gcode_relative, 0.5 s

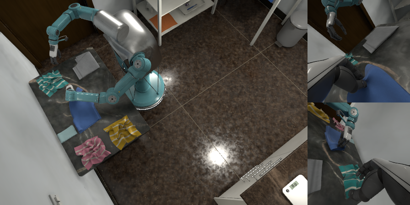R 531 -296 902, 9 0 -100, 76 64 7, 44, tips 15 17 124, 21 76 125, 4 77 125. L 573 -30 803, -1 -5 -100, 1 100 -5, 0, tips 17 -33 125, 21 -49 125, 8 -47 124. Base. Camera 464 939 2409, -19 -31 -93, -81 59 -3

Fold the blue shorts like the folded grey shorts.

T2 G91 G1 X0.5 Y16.7 Z30.3 A-4.2 B-0.2 C0.0 S0.0
